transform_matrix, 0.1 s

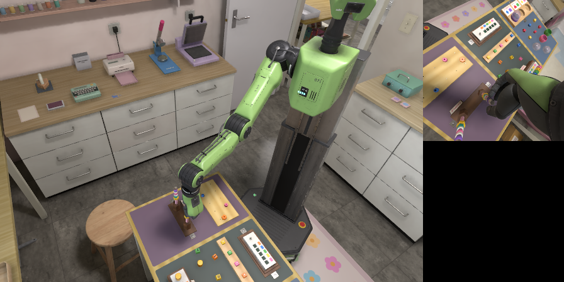R 624 -188 949, -6 -57 -82, 20 80 -57, 20, tips 15 29 124, 24 64 125, 6 65 125, -10 40 66. Base. Camera 1085 235 1925, -58 -42 -70, -62 79 5
matrix: -0.979 0.197 -0.057 0.624 0.194 0.799 -0.569 -0.188 -0.067 -0.568 -0.821 0.949; gripper: 0.020; thumb: 0.015 0.029 0.124; index: 0.024 0.064 0.125; middle: 0.006 0.065 0.125; ring: -0.010 0.040 0.066
base: 0.000 0.000 0.000

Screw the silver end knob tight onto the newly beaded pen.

matrix: -0.969 -0.198 0.149 0.624 -0.248 0.791 -0.560 -0.189 -0.007 -0.579 -0.815 0.950; middle: 0.006 0.064 0.125; ring: -0.010 0.040 0.065
